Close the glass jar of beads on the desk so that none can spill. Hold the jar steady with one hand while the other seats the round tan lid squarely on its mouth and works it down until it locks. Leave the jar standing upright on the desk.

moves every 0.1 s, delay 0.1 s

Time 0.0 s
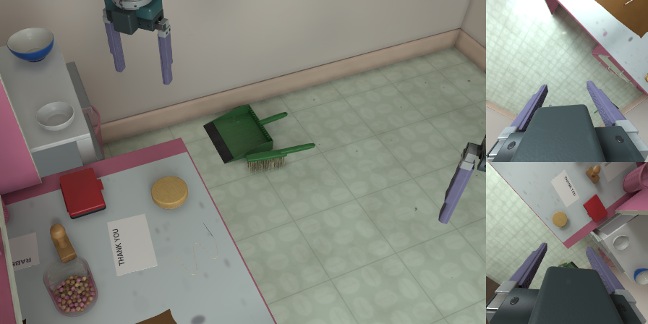C547 R460648435500600500407500536080e451595489 L576634346500600500407500536080e609573390

hold
R497498493499500501500 L495500500499501501500
R493495483496500502500 L486501501497503503500
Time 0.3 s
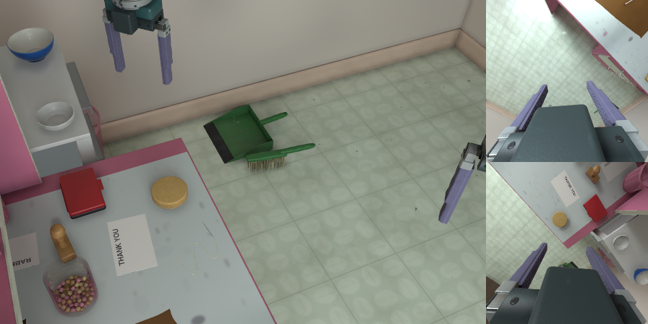C547 R460648435500600500407500536080e451595489 L576634346500600500407500536080e609573390

R488492469493501502500 L476502502494506506500
R483489458491502503500 L467503504492508508500
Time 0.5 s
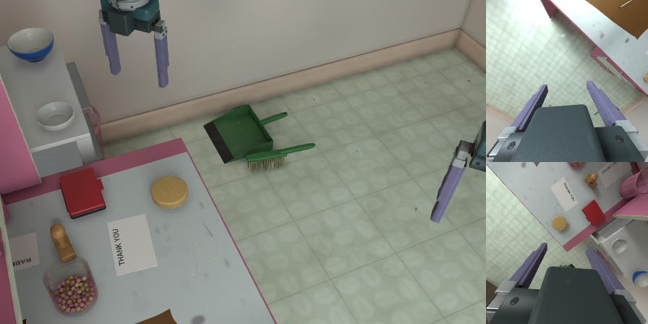C547 R458647430498600497407500536080e451595488 L572634346497600497408499538080e609574390

R480487451489502505500 L462503504490510510500
R479486448488501505500 L459504504490510510500
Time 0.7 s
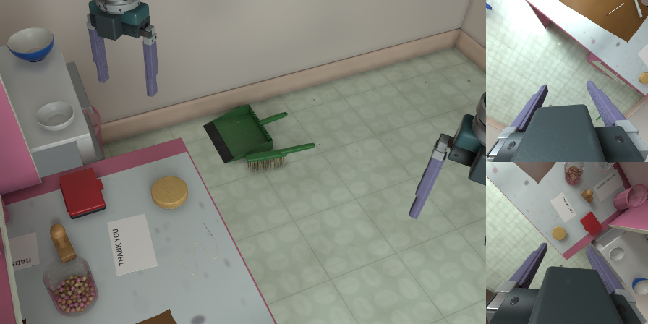C547 R454644421496599490407500537080e451596483 L565635347491599491410496544080e610575391

R478485447488501505500 L458504505490510510500
R478484447488502505500 L457503505490510511500
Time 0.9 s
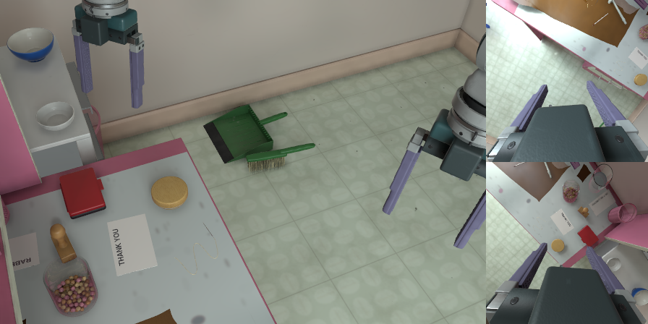C547 R450641410492598482408500538080e451596477 L556636348483597485414493551080e610577392

R479485448487502505500 L459502505490511511500
R479484447487502505500 L458502505490511511500
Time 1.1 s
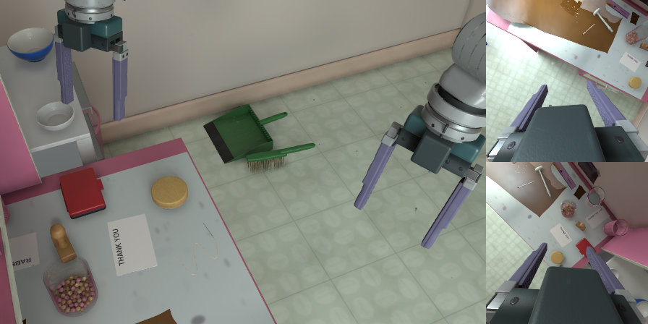C547 R445638399489596474408500540080e451595470 L547636349474594479419490558080e609579392

R479484449488501505500 L460502505490510510500
R480485452489501505500 L463502505491509509500
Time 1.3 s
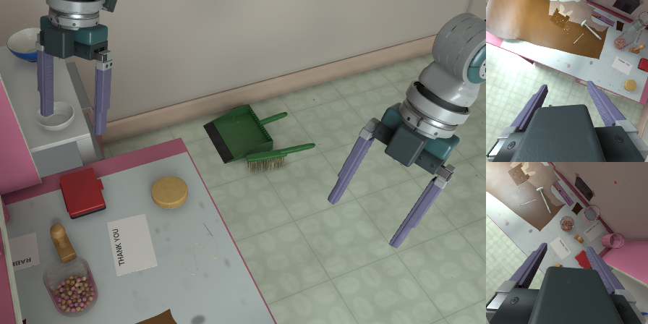C547 R440635389485593466409500541080e451595464 L539637350465590475425489565080e608582393

R484488461490501504500 L470502504493507507500
R489491473493501503500 L479501503495505505500
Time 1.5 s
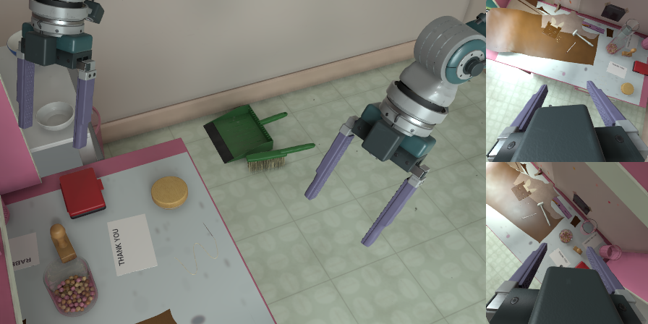C547 R436632379482590460409500541080e452593458 L531637351458586472430488570080e606584394

R493495485496501502500 L489501502497503503500
hold
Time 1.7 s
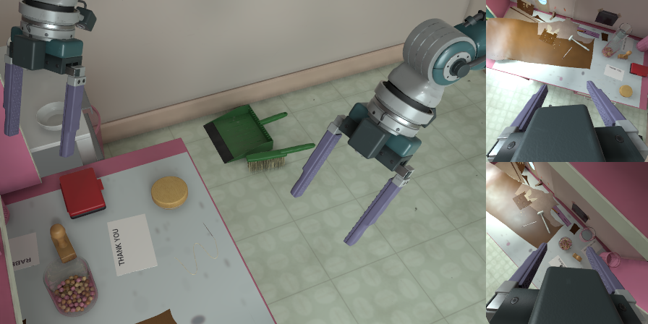C547 R434630374480588457409500542080e453592454 L527637352455584471432489573080e604586394

R499500499499500501500
hold
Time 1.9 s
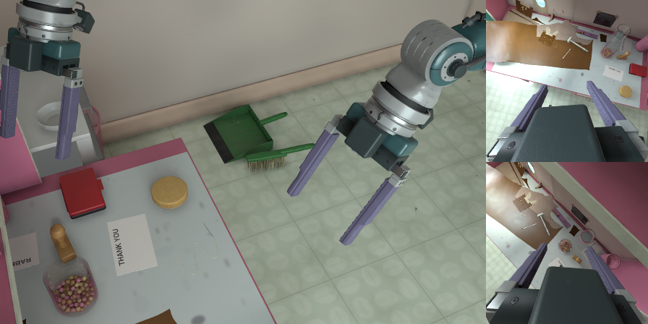C547 R434630374480587456409500542080e453591453 L527637352454584471433489573080e604586394

hold
hold
R500503500 L500502500
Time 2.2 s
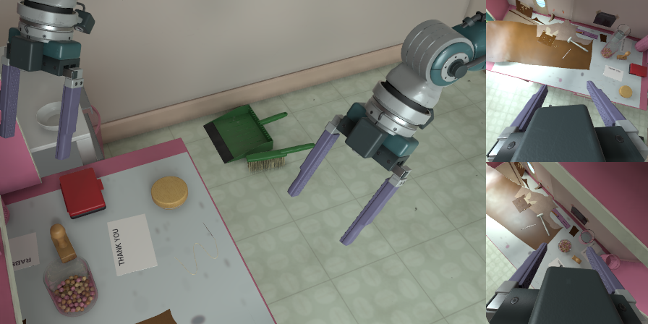C547 R434630374479587456409500542080e453591454 L527637352454584471433489573080e604586394

R500508500e500508500 L500507500e501505499
R501513500e500514500 L500513500e502511499
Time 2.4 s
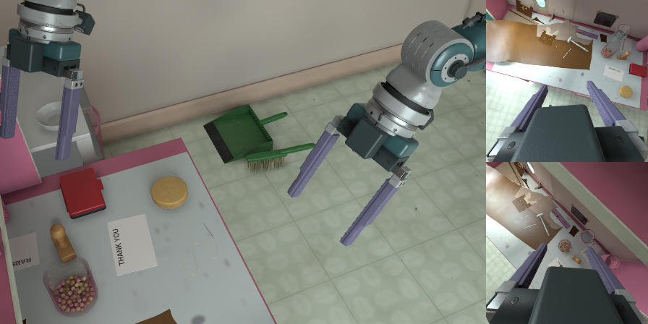C547 R434631374479587456409500542080e453592454 L527638352454584471433489573080e604586394

R501517500e500519500 L500517500e502517499
R500520500e500521500 L499521500e501521500
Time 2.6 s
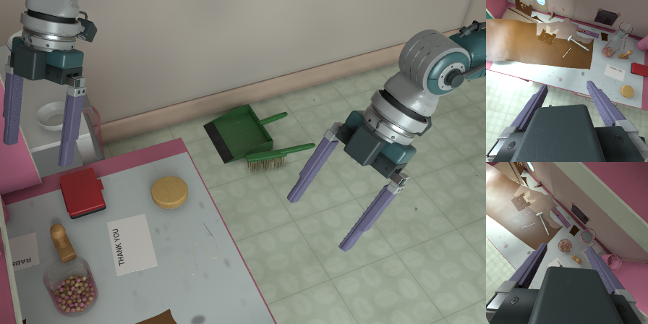C547 R434634374479587456409500542080e453595454 L527641352454584471433489573080e604588394

R500525500e500523501 L500525500e500524501
R500528500e501524501 L500528500e500525502
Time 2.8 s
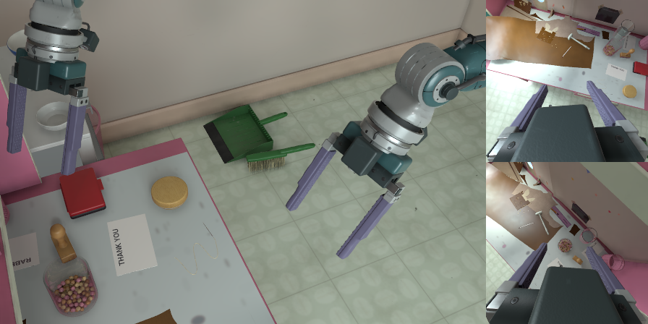C547 R434639374479587456409500542080e453599454 L527646352454584471433489573080e604593394

R500525500e501523501 L500525500e500523501
R500523500e501522500 L500524500e501522501
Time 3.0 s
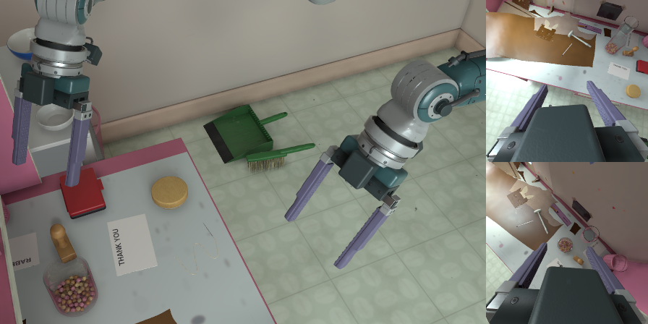C547 R434645374479587456409500542080e454604454 L527652352454584471433489573080e604598394

R500521500e500521500 L500520500e501521500
R500521500e500521500 L500521500e501521500
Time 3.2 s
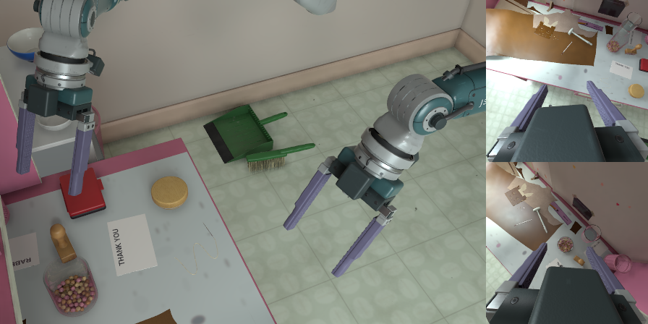C547 R434649374479587456409500542080e454609454 L527657352454584471433489573080e604603394

R500521500e500521500 L500521500e501521500
R500521500e500521500 L500521500e501521500
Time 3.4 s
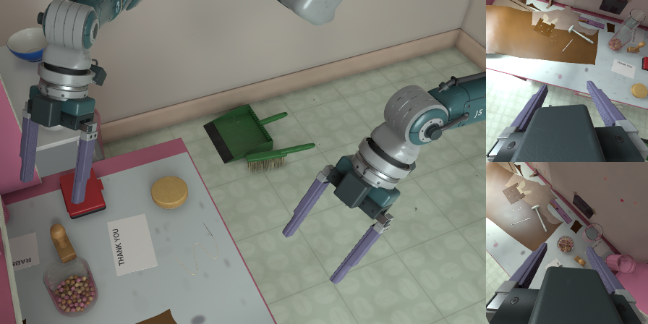C547 R434654374479587456409500542080e454613454 L527661352454584471433489573080e604607394

R500520500e500521500 L500520500e501521500
R499521500e500521500 L500521500e501521500
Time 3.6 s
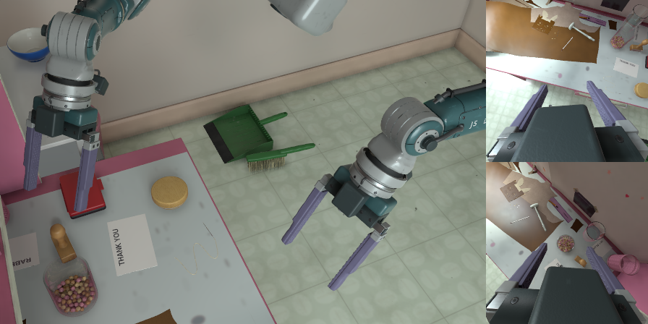C547 R434658374479587456409500542080e454617454 L527666352454584471433489573080e604611394

R499520500e500521500 L500521500e501521500
R500521500e500522500 L500521500e501522500
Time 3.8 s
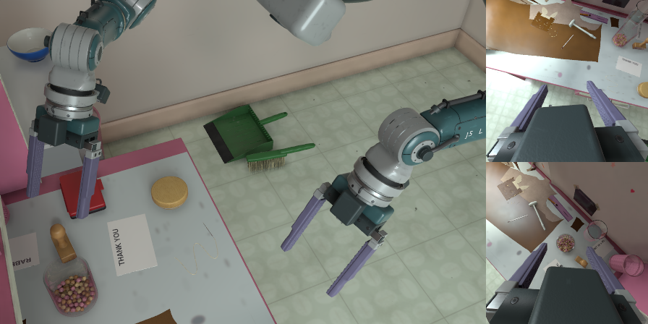C547 R434663374479587456409500542080e454622454 L527670352454584471433489573080e604616394

R501522500e500522500 L500521500e501522500
R500522500e500522500 L500522500e501522501
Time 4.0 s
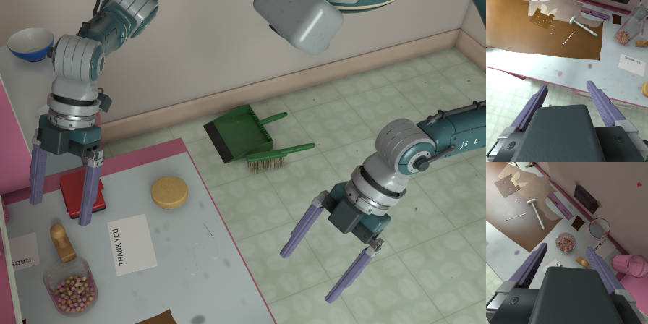C547 R434667374479587456409500542080e454627454 L527675352454584471433489573080e604620394

R500522500e500522500 L500522500e501522501
R500521500e500521500 L500521500e501522500
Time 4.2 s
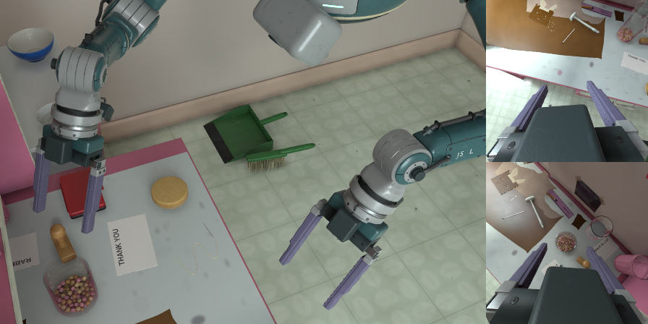C547 R434672374479587456409500542080e454631454 L527679352454584471433489573080e604625394

R500522499e500522500 L500522500e501522500
R500522500e500522500 L500523500e500522500
